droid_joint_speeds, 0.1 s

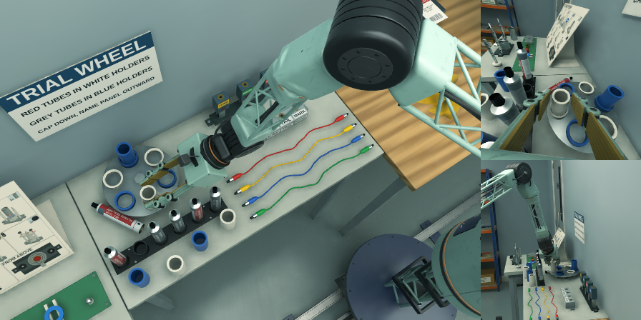R joints -39 60 103 -47 -38 15, 688 736 990, 20 75 -63, 97 -26 0, 57. Torso joints 333. Base. Camera 263 751 2099, 31 -24 -92, -53 -85 4

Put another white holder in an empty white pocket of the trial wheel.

[0.02, -0.16, 0.13, -0.04, 0.01, 0.03, 0.68, 0.000, 0.000, 0.000, 0.00]
